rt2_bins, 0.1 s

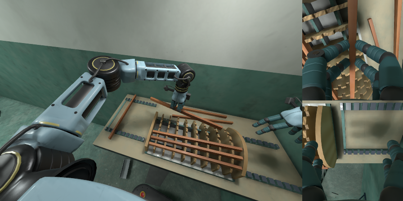R 532 -361 227, 0 0 -100, 14 -99 0, 112, tips 19 -66 131, 19 66 131, -19 66 131, -19 -66 131. L 539 52 182, 2 -4 -100, 99 -16 2, 5, tips 19 10 130, 19 -11 130, -19 -11 130, -19 11 130. Base. Camera 129 32 620, 65 29 -70, 41 -91 0

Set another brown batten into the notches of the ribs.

0 128 128 128 128 128 128 0 128 128 128 128 128 128 128 128 128 128 128 128 129 115 122 127 129 140 255 128 128 128 128 128 128 128 128 128 128 128 128 128 128 128
